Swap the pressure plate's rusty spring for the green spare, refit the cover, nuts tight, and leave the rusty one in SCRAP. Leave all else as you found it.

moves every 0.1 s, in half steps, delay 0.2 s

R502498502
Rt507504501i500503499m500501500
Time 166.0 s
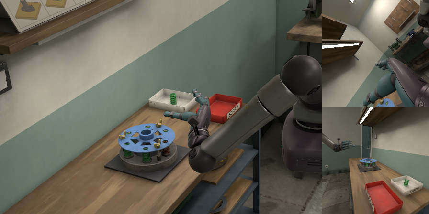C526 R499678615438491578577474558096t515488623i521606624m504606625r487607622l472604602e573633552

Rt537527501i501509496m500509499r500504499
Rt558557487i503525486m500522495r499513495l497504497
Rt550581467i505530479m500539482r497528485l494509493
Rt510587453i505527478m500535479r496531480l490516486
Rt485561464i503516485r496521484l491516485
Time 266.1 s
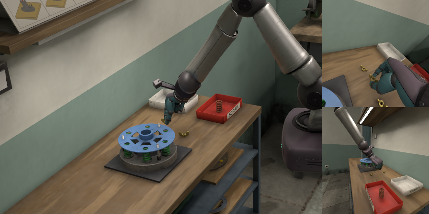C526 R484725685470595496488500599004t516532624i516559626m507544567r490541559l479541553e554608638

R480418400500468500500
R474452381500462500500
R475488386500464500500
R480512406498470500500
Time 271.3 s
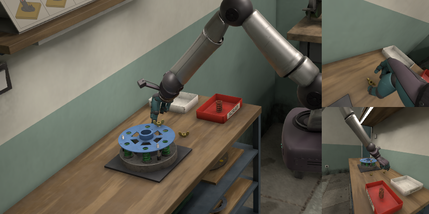C526 R471731694468595497492500600025t515519625i515574625m507544574r490540566l479539559e545616643

R502536498t500504500i500496500
R504532500t500504500i500496500
R502524500t500505500i500496500
R502514500t500505500i500496500
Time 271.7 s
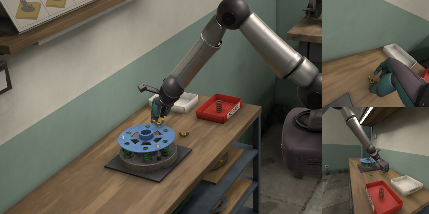C526 R471735694469595497492500600018t515524625i515570625m507544574r490540566l479539559e543619642

Rt500505500i500496500
Rt500505500i500496500
Rt500505500i500495500
Rt500505500i501495500
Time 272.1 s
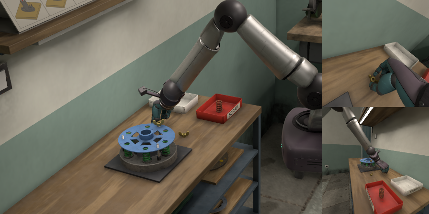C526 R471738694468595497492500600010t515529625i515565625m507544574r490540566l479539559e541620642

Rt500505500i501495500
Rt500502499i500499499
Rt500507498i500494498m500500499r500500499
Rt500511496i501490496m500500497r500500497l500500498
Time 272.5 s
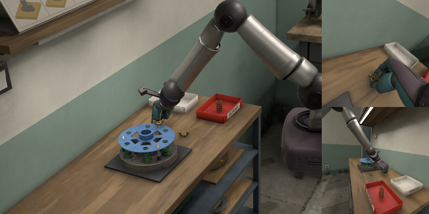C526 R471738694468595497492500600005t515533625i516561626m507544574r490540566l479539559e541621642

Rt501513495i502488496
Rt501511497i502490497m500500497r500500497l501500497
Rt500506498i501494498m500500497r500500497
Rt500505499i501495499m500500497l501501498
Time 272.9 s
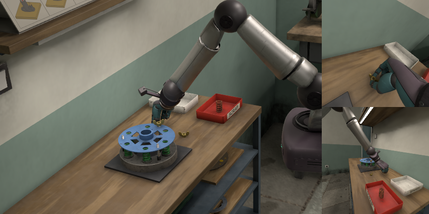C526 R471738694469595497492500600003t515534624i516560625m507544571r490540564l479539557e541621642

Rm500500497r500500497l500500498
Rm500500497l500501498
R502498498r499501498
hold
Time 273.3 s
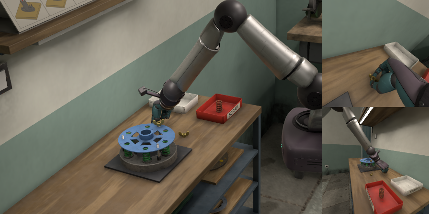C526 R471738694469595497492500600004t515534624i516561625m507544567r491540560l479540554e540621642

hold
R502486498
R500468498
R500440496
R499412492500498502500
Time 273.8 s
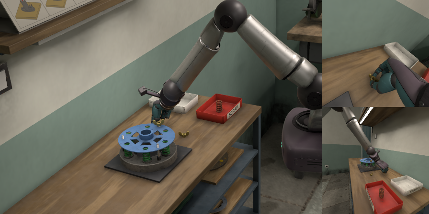C526 R471737694469595497492500600004t515534624i516561625m507544566r490541559l479540554e541620641

R492386479500494502500
R485372463500490500500
R475376438500482500500e567448488
R463392413500476500500
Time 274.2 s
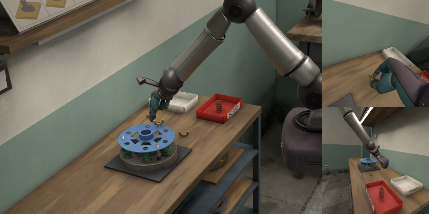C526 R470724692468595497491500600004t515534624i516561625m507544566r490541559l479540554e548614642

R453422390500470500500
R444452373500464500500
R441476363500462500500
R440490358500462500500
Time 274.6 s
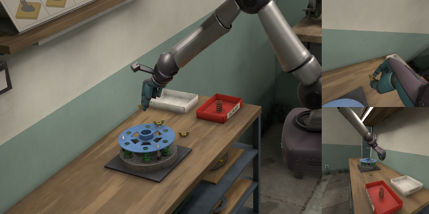C526 R464709679469595493479500598004t515534624i516561625m507544566r490541559l479540554e557607640

R440496358500462500500
R441500361500462500500t501505498r500501500e472512476
R448508379500466500500e470516477
R460518404500474502500
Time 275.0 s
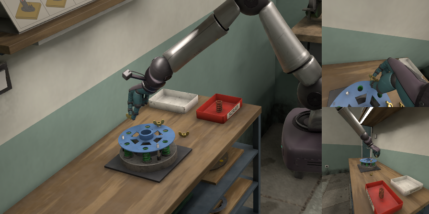C526 R454707658471595487460500591004t515534624i516561625m507544566r490541559l479540554e556607637

R475526440500482502500
R489524469
R497518488498496500500
hold
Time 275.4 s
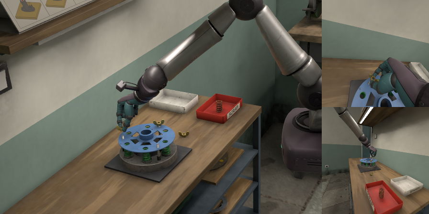C526 R448710643473595484447500585004t516534624i516561625m507544566r490541559l479540554e551609634

hold
hold
hold
hold
hold
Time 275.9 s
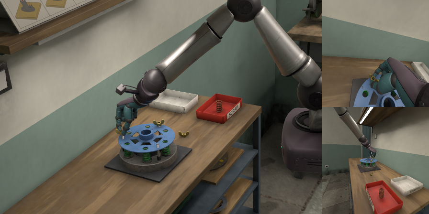C526 R448712642473595483447500585004t516534624i516561625m507544566r490541559l479540554e550610633

R504500502
hold
hold
R502498502
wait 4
R506500500
R506502499
R506502499
R504502498
R504506500
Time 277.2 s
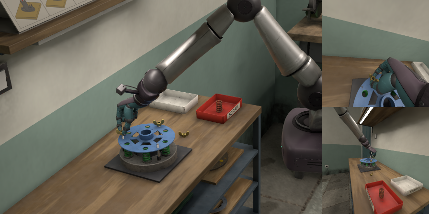C526 R448712642473595483447500585004t516534624i516561625m507544566r490541559l479540554e550610633

R504510500
R504512502
R502512502
R502510502
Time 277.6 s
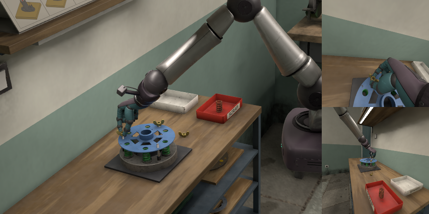C526 R448713642473595483447500585004t516534624i516561625m507544566r490541559l479540554e549611633

R502506500
hold
hold
hold
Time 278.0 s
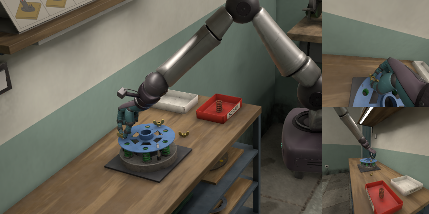C526 R448715642473595483447500585004t516534624i516561625m507544566r490541559l479540554e548611633

Rt501502500i500497499
R502494500t500499500i500499500
R502488500t500498500i500502500
R502478500t500496500i500504500
R502466502t500490500i500511500m500500502r500500502l500500502
R508456505t499486501i499515500r500500503
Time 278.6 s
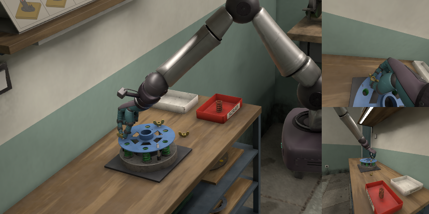C526 R448714642473595483447500585006t516532624i516562626m507544566r490541559l479540554e549611633

R527460518500506500500t499488500r500500503
R553468535500512500500i499505500m499500506l500500502
R584482557502520500500i500501500r500500502
R606490573502526498500r500500502l500500502
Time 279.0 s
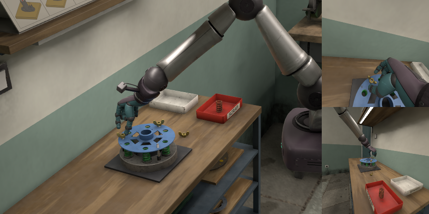C526 R449709642473595483447500585025t515520625i515576626m507544568r490541562l479540555e552609634

R622496582500530498500m500500502r500500502
R629498585500530498500l500500501e567462488
R631500589500532498500r500499501
R631500587500532496500r500499501l500499501
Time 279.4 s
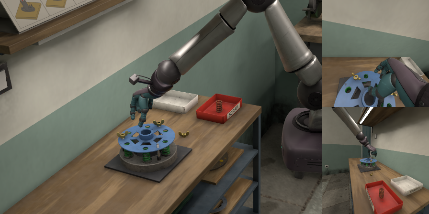C526 R465707653471595487459500591029t515517624i515577626m506544574r490541564l478540558e563602633

R629508587500532496500
R627520585500530496500r500500501
R614550576502528498500l501500501
R595580562502522498500
